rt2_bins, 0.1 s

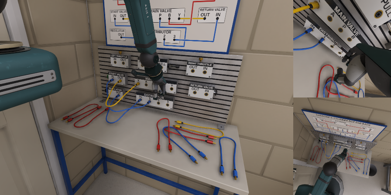R 608 -117 148, -7 -10 -99, 100 -7 -7, 13, tips 17 27 106, 17 67 108, 7 44 75. Camera -61 -391 466, 82 42 -39, 47 -88 2

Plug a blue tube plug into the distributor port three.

0 137 123 118 134 125 116 222 128 128 128 128 128 128 128 128 128
